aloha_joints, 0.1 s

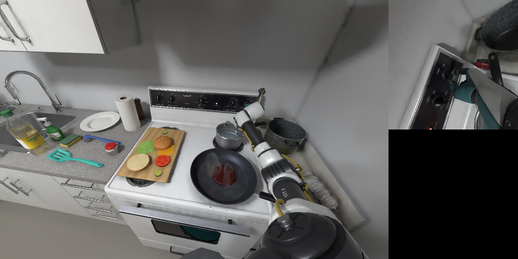R joints 28 50 66 13 -47 141, 563 -721 201, 96 -12 -24, -22 -84 -49, 0, tips 33 78 94, 28 110 121, 5 40 64, -10 37 59, -22 38 54. Torso joints 417. Base. Head -33 37. Camera 68 -54 619, 67 -43 -61, -54 -84 0
[0.494, 0.869, 1.153, 0.226, -0.818, 2.458, 0.00, 0.033, 0.078, 0.094, 0.028, 0.110, 0.121, 0.005, 0.040, 0.064, -0.010, 0.037, 0.059, -0.022, 0.038, 0.054, 0.417, 0.000, 0.000, 0.000, -0.576, 0.646]

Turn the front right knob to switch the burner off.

[0.501, 0.880, 1.146, 0.238, -0.818, 2.448, 0.00, 0.033, 0.078, 0.094, 0.028, 0.110, 0.121, 0.005, 0.040, 0.063, -0.010, 0.037, 0.059, -0.022, 0.037, 0.054, 0.417, 0.000, 0.000, 0.000, -0.576, 0.646]
